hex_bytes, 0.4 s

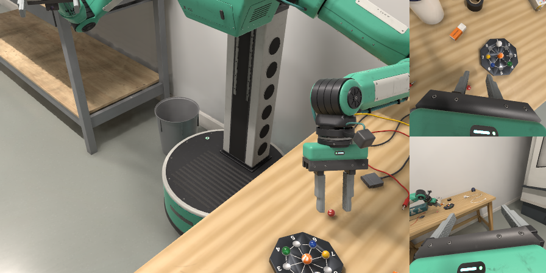R -365 349 924, 27 13 -95, -96 -3 -28, 110. L 251 584 523, 3 86 -50, -100 0 -6, 40. Camera 655, 0 62 78, 100 0 0

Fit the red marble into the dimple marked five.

8007FF80380180080000062A72D7A78177D47CAA1C
